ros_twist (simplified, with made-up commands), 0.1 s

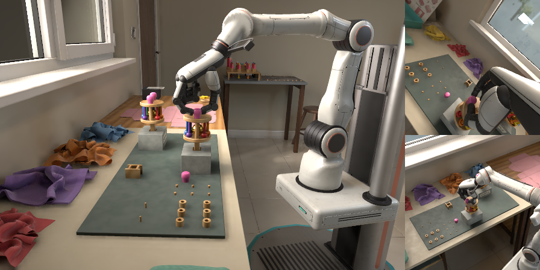R 550 55 188, 0 1 -100, 100 6 0, 8, tips 24 44 154, 26 85 156, 9 62 96, -14 58 85, -30 58 77. Base. Camera 745 937 410, -23 -93 -30, -97 23 1

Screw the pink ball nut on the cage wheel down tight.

twist: {linear: {x: -0.001, y: 0.001, z: -0.003}, angular: {x: 0.01, y: -0.02, z: -1.11}}
gripper: {position: 0.000}
thumb: {thumb_x: 0.000, thumb_y: 0.000, thumb_z: 0.000}
index: {index_x: 0.000, index_y: 0.000, index_z: 0.000}
middle: {middle_x: 0.000, middle_y: 0.000, middle_z: -0.013}
ring: {ring_x: -0.004, ring_y: 0.002, ring_z: -0.012}
little: {little_x: -0.004, little_y: 0.004, little_z: -0.010}
cmd_vel: {linear: {x: 0.000, y: 0.000}, angular: {z: 0.00}}
